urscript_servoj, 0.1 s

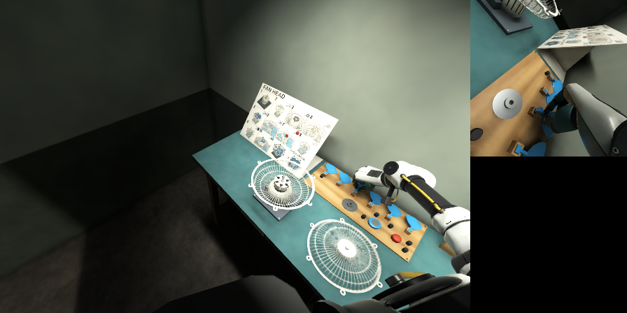R joints -5 63 70 89 -42 -61, 381 -642 41, 11 -24 -96, 91 42 -1, 0, tips 15 38 124, 16 54 125, 6 44 67, -9 41 60, -20 38 54. Torso joints 430. Base. Head -15 46. Camera 70 -28 708, 67 -18 -72, -26 -97 0
servoj([-0.0821, 1.0966, 1.2147, 1.5457, -0.7266, -1.0721])
rq_move(255)
set_thumb([0.015, 0.038, 0.124])
set_index([0.016, 0.054, 0.125])
set_middle([0.006, 0.044, 0.067])
set_ring([-0.009, 0.041, 0.060])
set_little([-0.020, 0.038, 0.054])
set_torso([0.430])
set_base([0.000, 0.000, 0.0000])
set_head([-0.2621, 0.8019])

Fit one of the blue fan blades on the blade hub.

servoj([-0.1364, 1.2066, 1.3590, 1.6104, -0.7814, -1.0162])
set_thumb([0.016, 0.043, 0.123])
set_index([0.017, 0.049, 0.124])
set_ring([-0.010, 0.041, 0.059])
set_base([0.000, 0.000, -0.0001])
set_head([-0.2608, 0.8020])
